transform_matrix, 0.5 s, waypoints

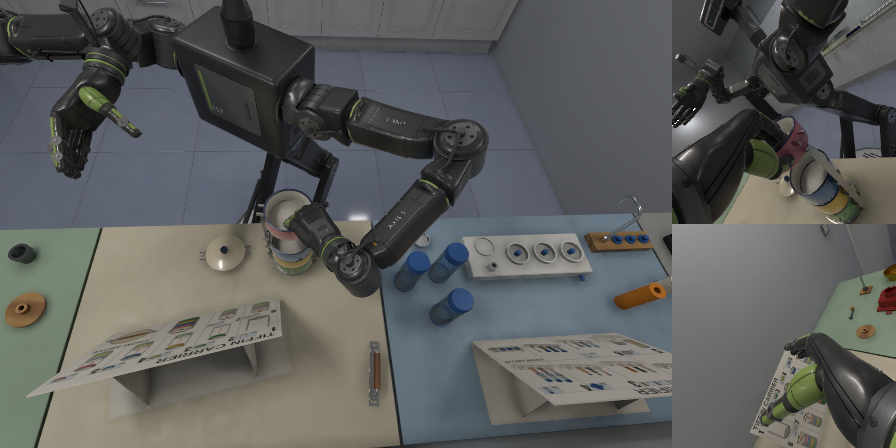R 409 23 1333, 44 87 -23, 85 -49 -18, 96, tips 15 -12 123, 21 106 124, 4 106 125, -13 107 122, -28 104 102. L 252 312 1108, -20 -41 -89, 41 79 -46, 3, tips 15 -35 124, 21 -57 125, 4 -49 125, -13 -49 122, -28 -60 109. Base. Camera 557 499 1764, -45 -18 -87, -48 87 7
right matrix: 0.269 0.854 0.445 0.409 0.117 -0.487 0.865 0.023 0.956 -0.181 -0.231 1.333; gripper: 0.096; thumb: 0.015 -0.012 0.123; index: 0.021 0.106 0.124; middle: 0.004 0.106 0.125; ring: -0.013 0.107 0.122; little: -0.028 0.104 0.102
left matrix: -0.890 0.408 -0.201 0.252 0.455 0.788 -0.415 0.312 -0.011 -0.461 -0.887 1.108; gripper: 0.003; thumb: 0.015 -0.035 0.124; index: 0.021 -0.057 0.125; middle: 0.004 -0.049 0.125; ring: -0.013 -0.049 0.122; little: -0.028 -0.060 0.109
base: 0.000 0.000 0.000

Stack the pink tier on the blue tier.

right matrix: 0.268 0.855 0.445 0.410 0.117 -0.487 0.865 0.023 0.956 -0.180 -0.231 1.333
left matrix: -0.890 0.409 -0.200 0.252 0.455 0.787 -0.416 0.312 -0.012 -0.462 -0.887 1.084; gripper: 0.000; thumb: 0.012 -0.045 0.121; index: 0.021 -0.052 0.124; middle: 0.004 -0.048 0.124; ring: -0.012 -0.047 0.121; little: -0.028 -0.059 0.109
